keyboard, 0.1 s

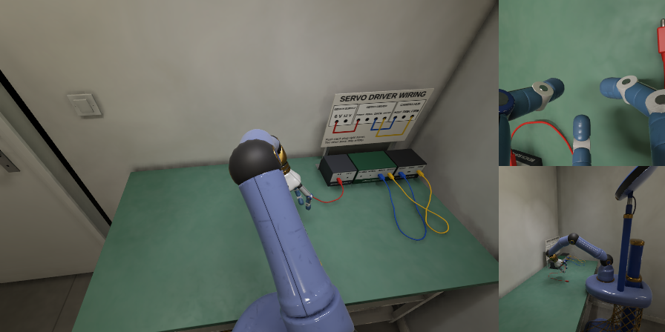R 185 654 496, 48 81 -34, -66 58 48, 39, tips 0 -27 146, 24 14 147, -23 13 146. Base. Camera 750, 0 68 73, 100 0 0

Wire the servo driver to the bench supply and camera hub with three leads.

> a9 f2 s6 e6
